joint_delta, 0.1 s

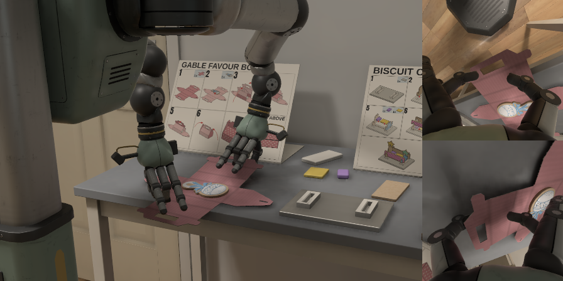R joints 86 14 -117 56 -66 31 -41, 582 -125 790, -26 19 -95, -96 6 27, 48, tips 0 -34 129, 23 100 132, 0 32 131, -23 98 133. L joints 88 2 -116 117 -61 -13 70, 298 -40 797, -4 -9 -100, 66 74 -9, 47, tips 0 34 128, 23 -103 129, 0 -31 131, -23 -99 132. Torso joints 728. Base. Camera -686 -665 1261, 86 43 -27, 44 -90 -4

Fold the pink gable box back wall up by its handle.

R494502501501510491501501t500500500i500504497m500500500r500505495 L543551470484549530266498t500498501i500500500m500501500r500496496 B500500500
